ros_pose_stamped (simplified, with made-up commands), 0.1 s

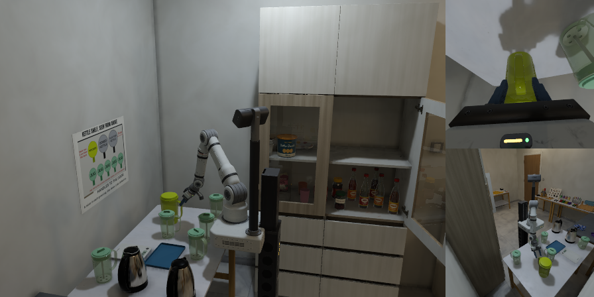R 514 -310 175, 58 -11 -81, 18 98 0, 52. Base. Camera -396 1967 1255, 25 -93 -27, -97 -26 -1
pose: {position: {x: 0.5141, y: -0.3103, z: 0.1747}, orientation: {x: 0.086, y: 0.947, z: -0.028, w: 0.308}}
gripper: {position: 0.0520}
base: {forward: 0.0000, left: 0.0000, turn_left: 0.000}

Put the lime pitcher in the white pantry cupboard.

pose: {position: {x: 0.5340, y: -0.3144, z: 0.1494}, orientation: {x: 0.082, y: 0.948, z: -0.026, w: 0.308}}
base: {forward: 0.0001, left: 0.0000, turn_left: 0.000}
